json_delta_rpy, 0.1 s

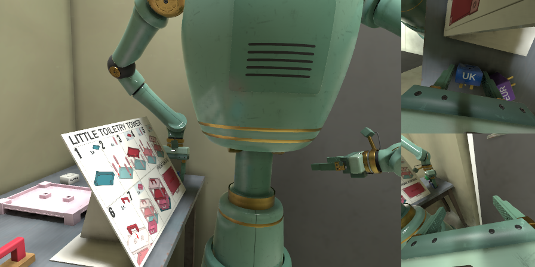R 146 -257 140, 71 65 -28, 68 -73 3, 110. L 267 255 25, -17 2 -98, 12 99 -1, 62. Base. Camera -631 124 346, 99 3 -16, 4 -100 4

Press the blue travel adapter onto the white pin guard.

{"left": {"position": {"x": 0.0, "y": -0.1, "z": -0.6}, "grip": 0.10}}
